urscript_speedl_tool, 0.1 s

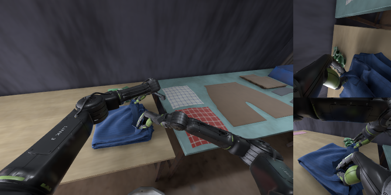R -36 467 312, -61 78 -14, -40 -16 90, 0, tips 17 38 123, 27 49 125, 9 52 127, -13 47 122, -27 49 109. L -76 461 506, -63 77 -13, 0 -16 -99, 2, tips 16 -30 124, 21 -47 125, 8 -47 125, -13 -47 122, -28 -49 110. Base. Head 0 40. Camera 1369, 0 65 76, 100 0 0

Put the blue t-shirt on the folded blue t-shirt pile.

speedl(in_tool([0.042, 0.006, 0.034, 0.00, 0.00, 0.00]), a=5) # right
rq_move(255) # right
set_thumb([0.000, 0.000, 0.000]) # right
set_index([0.000, 0.000, 0.000]) # right
set_middle([0.000, 0.000, 0.000]) # right
set_ring([0.000, 0.000, 0.000]) # right
set_little([0.000, 0.000, 0.000]) # right
speedl(in_tool([-0.041, 0.015, 0.037, 0.00, 0.00, 0.00]), a=5) # left
rq_move(255) # left
set_thumb([0.000, 0.000, 0.000]) # left
set_index([0.000, 0.000, 0.000]) # left
set_middle([0.000, 0.000, 0.000]) # left
set_ring([0.000, 0.000, 0.000]) # left
set_little([0.000, 0.000, 0.000]) # left
set_base([0.008, -0.054, 0.00])
set_head([0.00, 0.00])
